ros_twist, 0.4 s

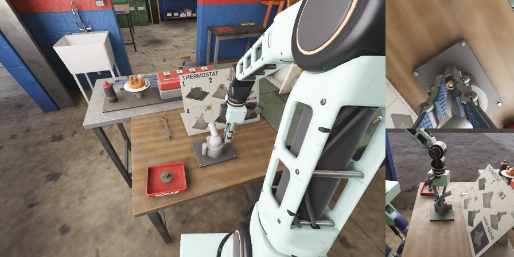R 449 -26 959, 0 0 -100, -100 3 0, 12. Base. Camera 1 134 1459, 71 -1 -71, -2 -100 0

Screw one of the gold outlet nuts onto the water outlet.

twist: {linear: {x: -0.011, y: 0.004, z: 0.000}, angular: {x: 0.00, y: -0.01, z: -1.71}}
gripper: {position: 0.022}
cmd_vel: {linear: {x: 0.000, y: 0.000}, angular: {z: 0.000}}
